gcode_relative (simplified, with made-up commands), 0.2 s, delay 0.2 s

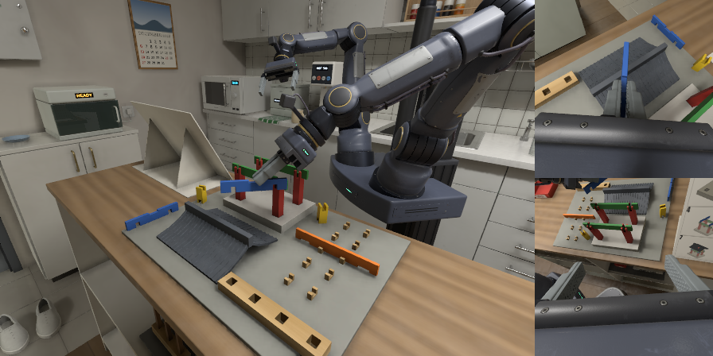R 411 -109 1201, 29 70 -66, 83 -53 -19, 110. L 535 328 1052, 76 0 -65, -1 -100 -1, 7. Base. Camera 609 846 1269, -16 -91 -38, -99 17 1

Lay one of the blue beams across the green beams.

T2 G91 G1 X-20.0 Y-21.8 Z9.9 A-0.2 B-0.4 C8.1 S0.0
